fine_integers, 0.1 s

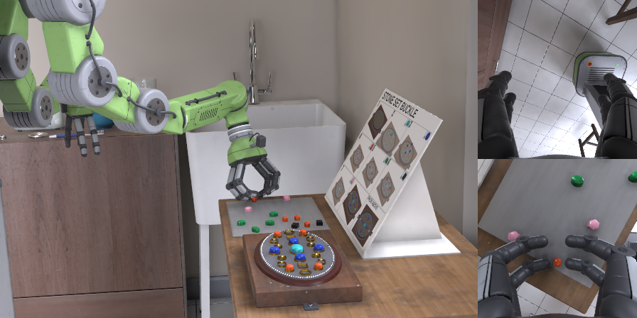R 533 -116 17, 3 -42 -91, -100 -9 0, 21, tips 18 -19 131, 18 18 130, -18 18 131, -18 -18 131. L 277 427 86, 0 0 -100, 0 -100 0, 126, tips 18 74 147, 18 -74 147, -18 -74 147, -18 74 147. Base. Camera -367 -1688 541, 46 86 -23, 87 -48 -4
53263,-11589,1720,20701,-18980,4566,2102,1842,-1901,13095,1842,1801,13033,-1842,1810,13084,-1842,-1848,13061,27730,42721,8626,31415,-5,-27,12610,1842,7401,14657,1842,-7408,14653,-1842,-7408,14653,-1842,7409,14653,0,0,0

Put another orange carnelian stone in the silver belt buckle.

53314,-11520,1032,20726,-18990,4584,2093,1842,-1852,13161,1842,1810,13025,-1842,1782,13064,-1842,-1806,13041,27748,42715,8625,31430,-6,-31,12610,1842,7401,14657,1842,-7409,14653,-1842,-7409,14653,-1842,7409,14653,-1,4,-1
